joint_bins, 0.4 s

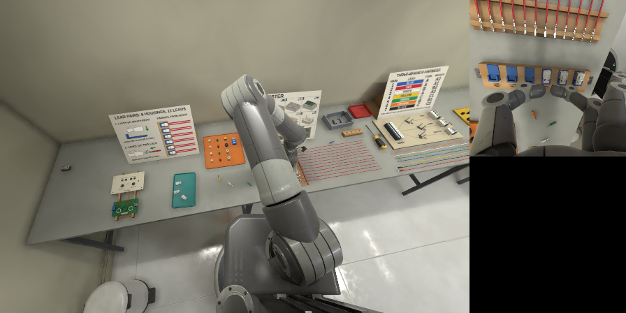R joints -25 68 -43 110 62 47 87, 510 -102 62, -6 -1 -100, -97 -23 6, 7, tips 0 -16 158, 30 119 162, 0 14 160, -30 124 157. Torso joints 913. Base. Camera 9 156 988, 53 0 -85, 1 -100 0

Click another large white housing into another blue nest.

86 95 132 161 120 106 90 11 128 128 128 128 130 126 128 128 128 128 128 128 127 128 128 128
